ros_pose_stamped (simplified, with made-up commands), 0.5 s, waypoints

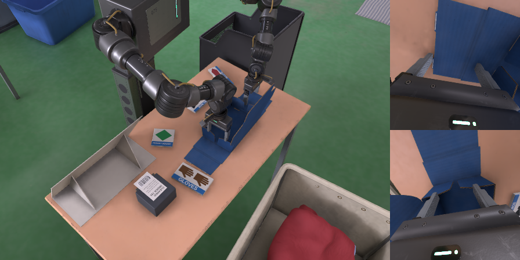R 496 -135 86, 1 0 -100, -100 4 -1, 82. L 481 214 14, 0 -3 -100, -4 -100 3, 101. Base. Camera 935 -928 1252, -36 51 -78, 82 57 -1
right_pose: {position: {x: 0.4959, y: -0.1354, z: 0.0864}, orientation: {x: -0.692, y: 0.722, z: -0.002, w: 0.004}}
right_gripper: {position: 0.0817}
left_pose: {position: {x: 0.4809, y: 0.2143, z: 0.0137}, orientation: {x: 1.000, y: -0.018, z: 0.001, w: 0.013}}
left_gripper: {position: 0.1011}
base: {forward: 0.0000, left: 0.0000, turn_left: 0.000}

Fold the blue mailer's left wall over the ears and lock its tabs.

right_pose: {position: {x: 0.4943, y: -0.1364, z: 0.0704}, orientation: {x: -0.694, y: 0.720, z: 0.000, w: 0.000}}
right_gripper: {position: 0.0833}
left_pose: {position: {x: 0.4825, y: 0.2033, z: 0.0437}, orientation: {x: 0.999, y: -0.023, z: -0.002, w: 0.026}}
left_gripper: {position: 0.1002}
